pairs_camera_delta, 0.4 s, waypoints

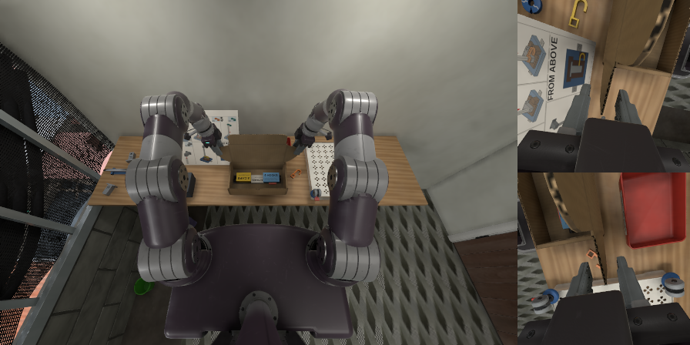R 179 -113 885, -25 48 84, 0 -87 50, 36. L -186 -111 887, 24 49 84, 0 86 -51, 36. Base. Head 0 60. Camera 903, 0 -50 -87

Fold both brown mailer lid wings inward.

R: position x=-1 y=+3 z=+3 rotation rx=+0.2 ry=+0.1 rz=+0.0 grip=-36 | L: position x=+1 y=+2 z=+3 rotation rx=+0.2 ry=+0.4 rz=-0.3 grip=-36
